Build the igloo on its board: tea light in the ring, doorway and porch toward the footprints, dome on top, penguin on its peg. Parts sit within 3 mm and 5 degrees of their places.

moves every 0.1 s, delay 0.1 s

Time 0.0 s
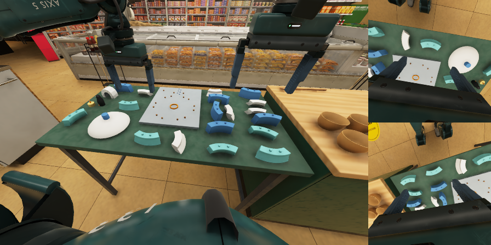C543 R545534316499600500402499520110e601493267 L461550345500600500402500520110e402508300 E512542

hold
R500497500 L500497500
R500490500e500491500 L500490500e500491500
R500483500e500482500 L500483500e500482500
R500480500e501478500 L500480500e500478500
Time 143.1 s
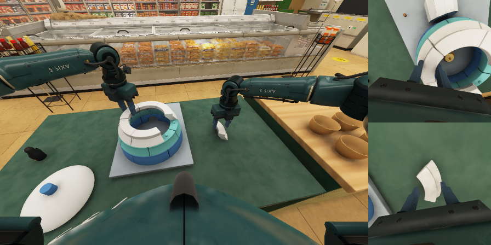C546 R545612351499600500598501521054e599537302 L445586347501600501594499466032e393530292 E500546

L500502500
hold
R500500500500500500460
R500500500500500500460
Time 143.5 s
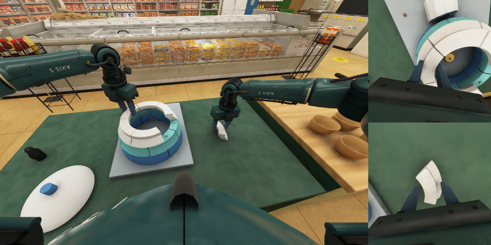C546 R545614351499600500598501521054e599537303 L445586347501600501594500466032e393530292 E500546

R500500501500500500460
R500500501500500500460
R500500500500500500466
hold
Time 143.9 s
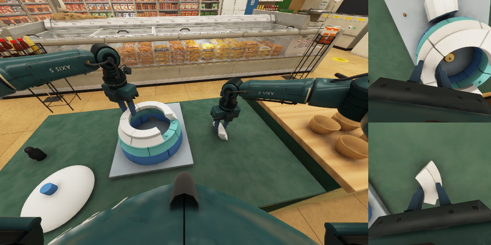C546 R545614351499600500598500521033e599537303 L445586347501600501594500466032e393530292 E500546

hold
hold
L500500500
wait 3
L500500500500500500517
hold
hold
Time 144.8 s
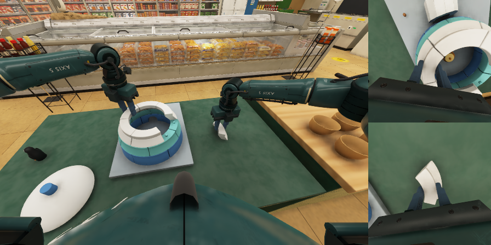C546 R545614351499600500598501521032e599537302 L445586347501600501594499466032e393530292 E500546

hold
hold
hold
R500499500 L500499500
R500497500 L500497500
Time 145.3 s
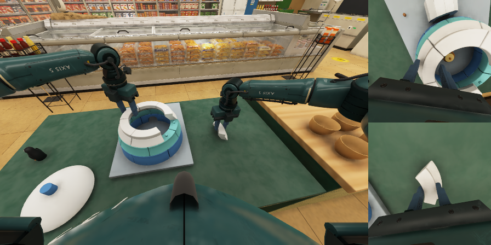C546 R545614351499600500598500521032e599537302 L445586347501600501594500466049e393530292 E500546

R500490500 L499493498
R500478500 L495485493500501500500
R498467500 L489482484500503500500
R495459499500501500500 L480486473500506500500
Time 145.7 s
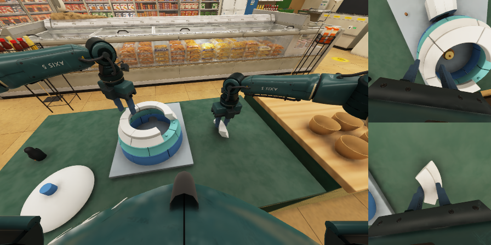C546 R545607351499600501598501521032e599535302 L443581345501600501594500465049e392529291 E500546

R488459496500503499500 L473494464499508500505
R476466492500507499500 L469500458499509500500
R465474489500509500500 L469505457500510500500
R458479486500511500500 L469510457500510500500
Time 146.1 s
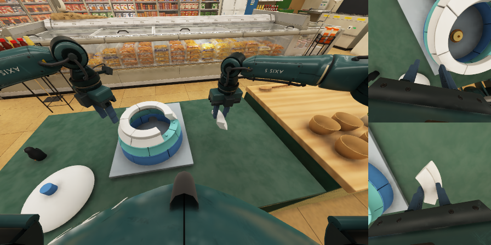C546 R537591348500600501599500514032e598528302 L432579329501600501589500454049e380530278 E500546

R456481486500512500500e473486510 L469514457499509500500
R454482485500513501500e471485509 L469516457499509500500
R454482485500513501500e469485508 L469516457499510500500
R454482485500513500500 L470515458499509500500
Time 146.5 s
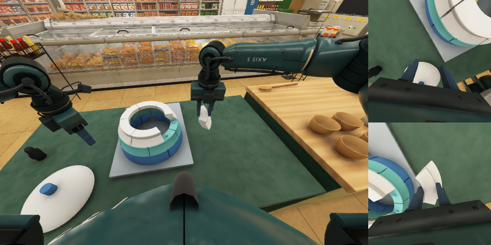C546 R518583342499600501600501496032e587522306 L418585310501600501581500442054e370535256 E500546

R454481485500513500500 L470515458500509500500
R454482485500512501500 L469515458500509500500
R456484486500512501500 L470514459500509500500e506514440
R460489487500511500500 L473513462500509501500e510514444
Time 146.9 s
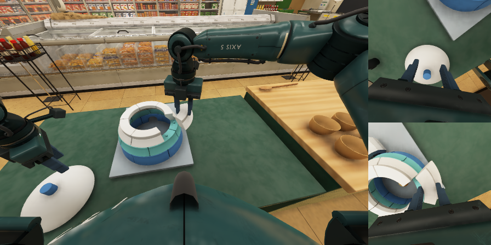C546 R498575335499600501597501477032e571516309 L405592292501600501573500431054e367541230 E500546

R466494489500509500500 L477512468500507501500
R478499493500506500500 L485508478499505500500
R489502497500503501500 L492504488
hold
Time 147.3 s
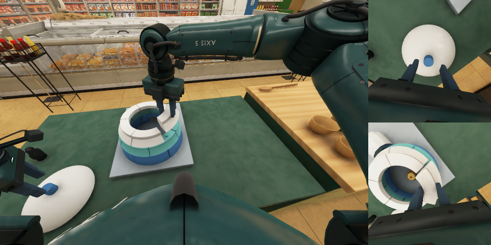C546 R486574331500600500594500466032e559514309 L397597280500600500566500425054e372546210 E500546

hold
R500500500
hold
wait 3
R500502499500500499500
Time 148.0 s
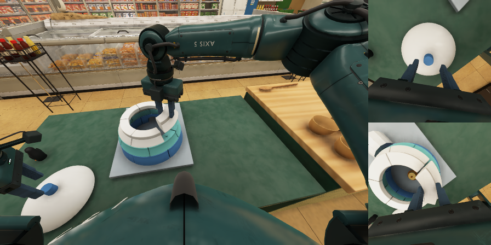C546 R485574331499600500594501466032e558515309 L396597279500600500566500425054e372546209 E500546

R500505499
R500512499500500499500
R499518500
R498518500
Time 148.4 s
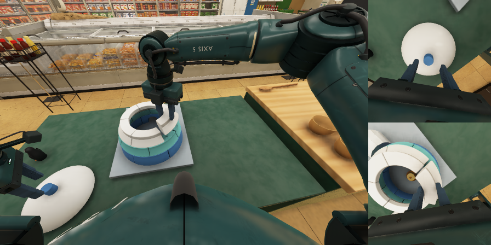C546 R486578331500600500594500466032e557516309 L396597279500600500566500425054e372546209 E500546

R497515501 L500502500
R498511501 L499507501
R499509500 L499514502500500501500
R499507500 L500520502
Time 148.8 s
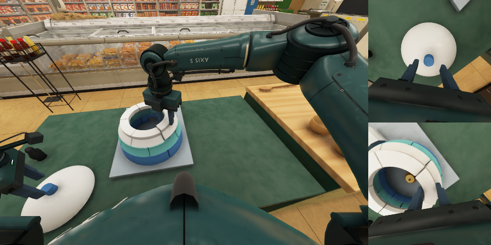C546 R485584331500600500594500466032e556519310 L396599280500600500566500425054e372546209 E500546

R500506500 L500523501
R500504500 L500518501
L500510501
R500502500
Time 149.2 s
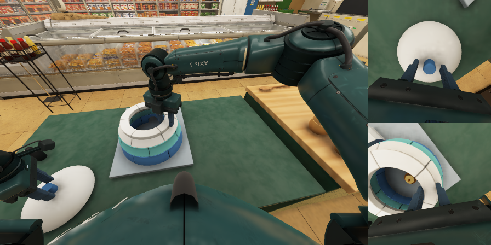C546 R484586331500600500594500466032e556520311 L396607280499600500566500425054e371544210 E500546

hold
L500500500500500500460
L500500500500500500460
L500500500500500500460
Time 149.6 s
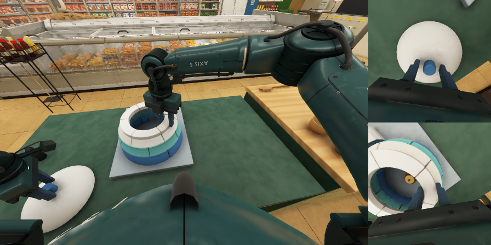C546 R484586331500600500594500466032e556520311 L396608280499600500566501425045e371544210 E500546

L500500500500500500460
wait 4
R500500500
hold
hold
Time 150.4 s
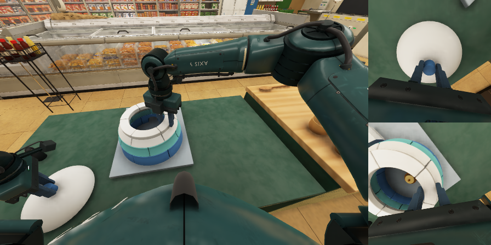C546 R484586331500600500594500466032e556520311 L396608280499600500566501425029e371544210 E500546

hold
R500500500500500500517
hold
hold
hold
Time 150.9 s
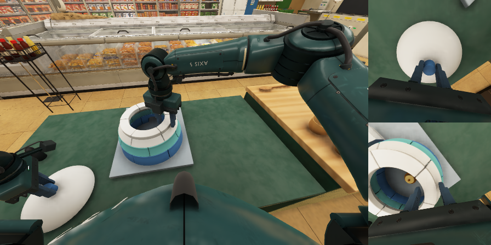C546 R484586331500600500594500466049e556520311 L396608280499600500566501425029e371544210 E500546

L500498500
R500497500 L500496500
R503492499 L500488500
R511485498 L500474500
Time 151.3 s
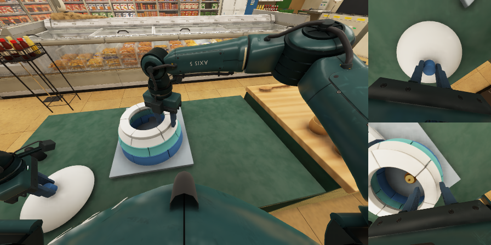C546 R485585331500600500594500466049e556520311 L396607280499600500566500425029e372544210 E500546

R522483497 L501461502
R536488495 L504454505
R547494492 L511454510e494501523
R553498491 L521459517e490497537
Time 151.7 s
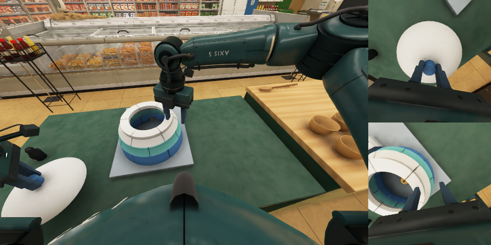C546 R496579329500600501594500466049e566516309 L397590281499600500566500425029e371544211 E500546

R555500492 L528465525
R556501492 L533471529
R556500491 L536472531
R556500491 L537472530
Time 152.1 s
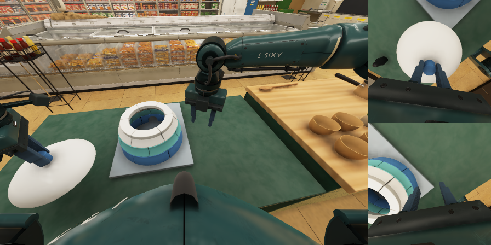C546 R520579326500600501594500466049e588515303 L410576292500600500566500425029e367541231 E500546

R556500491 L537474530
R555500491e544505468 L537478532e514480556
R555500491e541507465 L539484533e518479553
R555500491e539510462 L540491534e522482550
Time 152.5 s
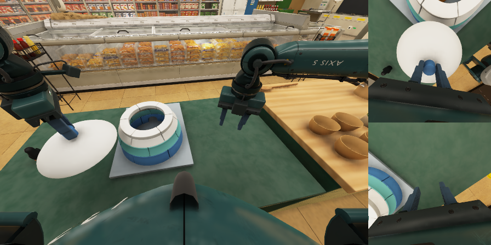C546 R544579322500600501594500466049e609518291 L426566306500600500566500425029e370533256 E500546

R555500491e536513460 L541496535e525486548
R555500492e531515459 L541499535e528489546
R554500492499500500500e527515459 L542499536501500499500e532491543
R551500492 L542499536e535491540
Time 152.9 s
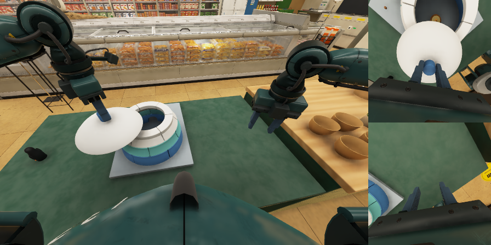C546 R568579319500600501594500466049e625524274 L444565321500600500566500425029e381526278 E500546

R542500493 L540500534
R528500495 L537501532
R515500497 L531501528
R506500499 L520501519
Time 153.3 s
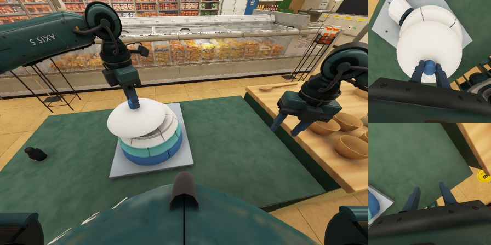C546 R583579316499600500594501466049e632529260 L461565336501600500566500425029e397523294 E500546

L510500510
hold
hold
hold
L500499500
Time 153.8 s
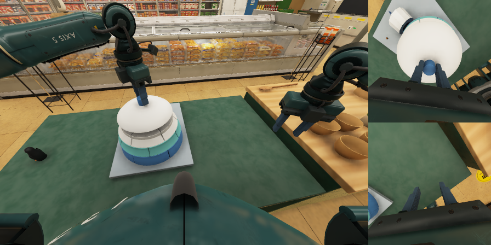C546 R584579316500600500594500466049e633530259 L465565339501600501566500425029e403523298 E500546

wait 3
L500500499500500499500
L500502499
L499506500501500499500
L499508500
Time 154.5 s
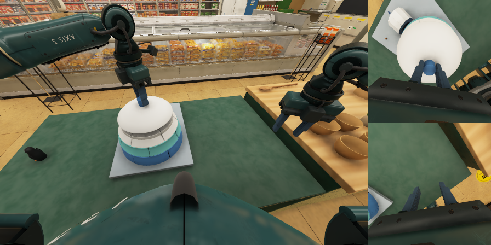C546 R584579316500600500594500466049e633530259 L465566339502600501566499424029e402524298 E500546

L499508500
L500507500
L500505499
L500504499
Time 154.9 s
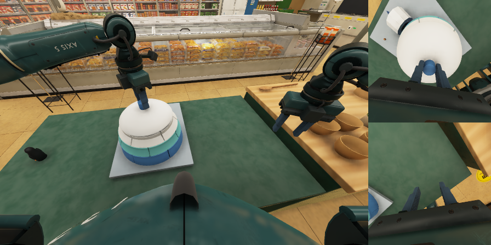C546 R584579316500600500594500466049e633530259 L465570340502600502566500425029e401526298 E500546

L500503500
L500502500
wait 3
L500499500500500500500
hold
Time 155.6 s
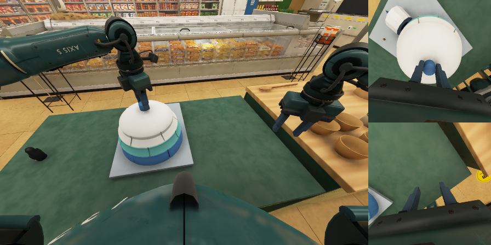C546 R584579316500600500594500466049e633530259 L465571339502600502565500424029e401526298 E500546

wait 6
L500500500500500500517
hold
hold
hold
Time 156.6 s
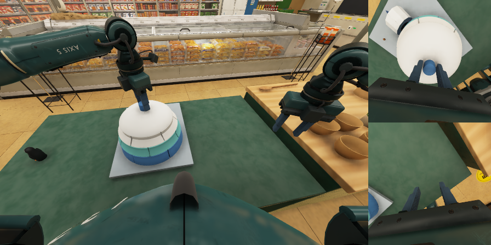C546 R584579316500600500594500466049e633530259 L465571340502600502565500424039e401526298 E500546

hold
L500498500
L499495500
L495485499500498499500
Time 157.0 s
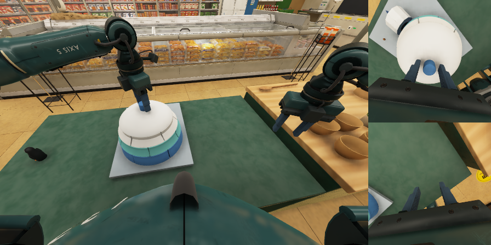C546 R584579316500600500594500466049e633530259 L465571340502600502565500424046e401526298 E500546

L489479497500493499500
L476482495499484500500
L463492493499477501516
L454503491499472500500
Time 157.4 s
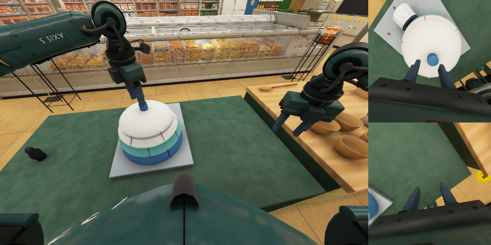C546 R584579316500600500594500466049e633530259 L459564338502600502574499433046e398523295 E500546

L450511490499469500500
L450515489499468500500
L451517489499468500500
L450518490499468500500
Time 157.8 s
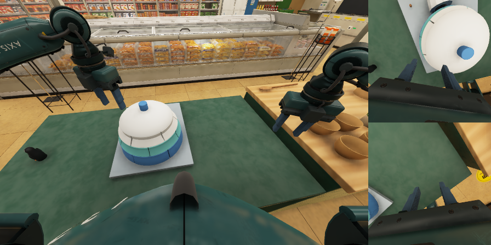C546 R584579316500600500594500466049e633530259 L439567334502600502596498471062e384527283 E500546

L450518490499469501500
L450517490499469501500
L451517490499469500500
L450517490499468500500
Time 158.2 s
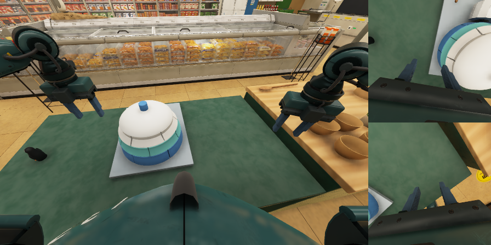C546 R584579316500600500594500466049e633530259 L417575329501600501598498519062e374533268 E500546

L450517490499468501500
L450518490500469501500
L450518490500469501500
L450517490499468500500
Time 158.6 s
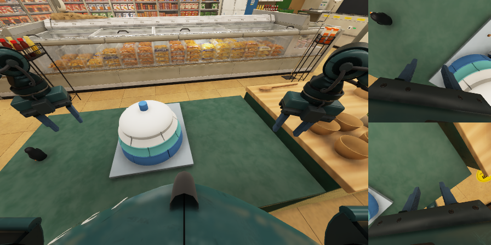C546 R584579316500600500594500466049e633530259 L395583325501600501578499562062e369537254 E500546

L450517490499468500500
L450517490500469501500
L450517490500469501500
L450517490500469501500
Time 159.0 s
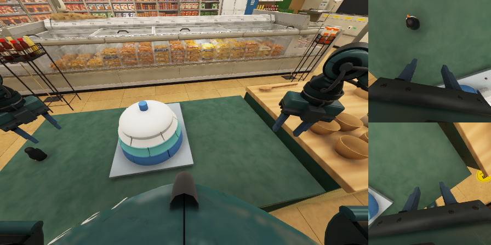C546 R584579316500600500594500466049e633530259 L373590320501600500541499591062e368539245 E500546

L453518490500470501500
L460518492500475501500
L470517494500481501500
L484513497500489501500
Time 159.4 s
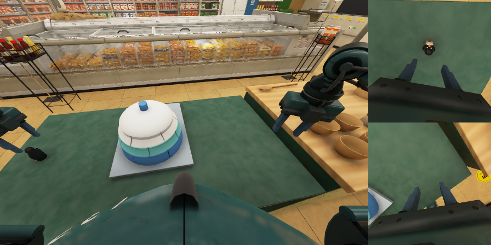C546 R584579316500600500594500466049e633530259 L353598316500600500498500600062e367540242 E500546

L493508499
L498503500500499500500
L500501500500500500500
hold
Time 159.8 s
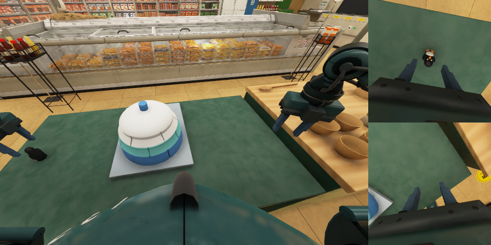C546 R584579316500600500594500466049e633530259 L349602315500600500488500599062e367540242 E500546

hold
hold
L500504499500501500500
L500510498500503500500
L500518499
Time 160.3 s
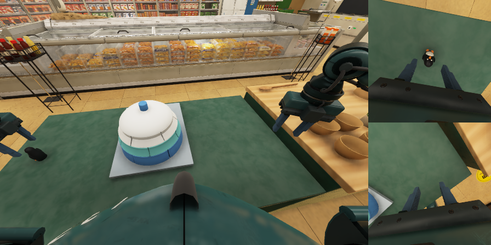C546 R584579316500600500594500466049e633530259 L349603315500600500489500599062e367540242 E500546

L500525500
L501526500500501500500
L501523499
L500515500
